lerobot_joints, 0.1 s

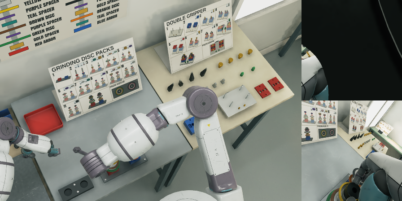R joints 161 11 -104 114 111 -109 165, 556 53 152, 0 -1 -100, 32 -95 1, 17, tips 24 32 133, 26 83 135, 8 56 78. L joints 148 58 -97 89 138 -96 -77, 679 307 215, 0 0 -100, 41 91 0, 29, tips 24 -24 133, 25 -92 135, 9 -54 92. Torso joints 282. Base. Camera 86 334 1676, 36 -33 -87, -50 -86 11
{"right_j1.pos": 160.7, "right_j2.pos": 10.8, "right_j3.pos": -104.0, "right_j4.pos": 113.7, "right_j5.pos": 110.5, "right_j6.pos": -108.5, "right_j7.pos": 165.2, "right_grip.pos": 14, "right_thumb_x.pos": 24.4, "right_thumb_y.pos": 32.1, "right_thumb_z.pos": 133.2, "right_index_x.pos": 25.6, "right_index_y.pos": 83.0, "right_index_z.pos": 134.9, "right_middle_x.pos": 8.5, "right_middle_y.pos": 56.3, "right_middle_z.pos": 78.4, "left_j1.pos": 148.5, "left_j2.pos": 57.9, "left_j3.pos": -96.6, "left_j4.pos": 89.0, "left_j5.pos": 138.4, "left_j6.pos": -95.9, "left_j7.pos": -76.7, "left_grip.pos": 24, "left_thumb_x.pos": 24.2, "left_thumb_y.pos": -24.1, "left_thumb_z.pos": 133.1, "left_index_x.pos": 24.8, "left_index_y.pos": -92.4, "left_index_z.pos": 134.8, "left_middle_x.pos": 8.9, "left_middle_y.pos": -54.5, "left_middle_z.pos": 92.3, "t1.pos": 282.2, "forward.pos": 0.0, "left.pos": 0.0, "turn_left.pos": 0.0}

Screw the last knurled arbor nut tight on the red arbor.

{"right_j1.pos": 160.7, "right_j2.pos": 11.0, "right_j3.pos": -103.9, "right_j4.pos": 113.9, "right_j5.pos": 110.3, "right_j6.pos": -108.5, "right_j7.pos": 164.8, "right_grip.pos": 2, "right_thumb_x.pos": 24.4, "right_thumb_y.pos": 32.1, "right_thumb_z.pos": 132.2, "right_index_x.pos": 26.6, "right_index_y.pos": 83.0, "right_index_z.pos": 134.9, "right_middle_x.pos": 8.5, "right_middle_y.pos": 56.3, "right_middle_z.pos": 78.3, "left_j1.pos": 148.5, "left_j2.pos": 57.9, "left_j3.pos": -96.6, "left_j4.pos": 89.0, "left_j5.pos": 138.4, "left_j6.pos": -95.9, "left_j7.pos": -76.7, "left_grip.pos": 24, "left_thumb_x.pos": 24.6, "left_thumb_y.pos": -24.6, "left_thumb_z.pos": 133.4, "left_index_x.pos": 24.8, "left_index_y.pos": -92.5, "left_index_z.pos": 134.7, "left_middle_x.pos": 8.9, "left_middle_y.pos": -54.5, "left_middle_z.pos": 92.4, "t1.pos": 282.2, "forward.pos": -0.1, "left.pos": -0.1, "turn_left.pos": 0.0}
